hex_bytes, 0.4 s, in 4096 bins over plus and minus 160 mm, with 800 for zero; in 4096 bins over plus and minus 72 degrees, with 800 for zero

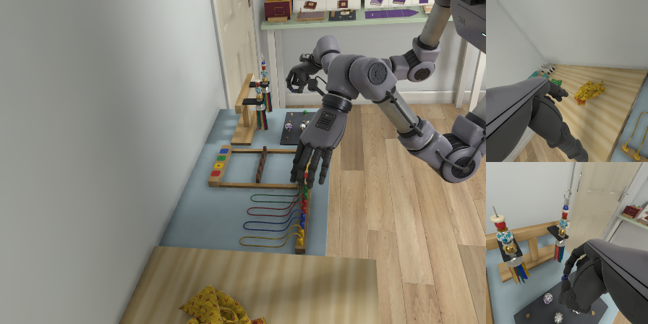R 102 770 1505, -36 91 -19, -38 4 92, 2, tips 16 32 108, 22 56 110, 5 43 68, -12 41 61, -27 39 55. L 87 605 809, -9 100 -1, 61 7 79, 96, tips 15 12 123, 26 -105 124, 5 -106 125, -16 -106 122, -40 -102 103. Base. Camera 934, -7 58 81, 99 11 0

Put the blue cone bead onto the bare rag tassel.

C058DB62D88C7EB6CCFFF800800800800800800800800800800800800800800800800800800800800800000800800800800800800800800800800800800800800800800800800
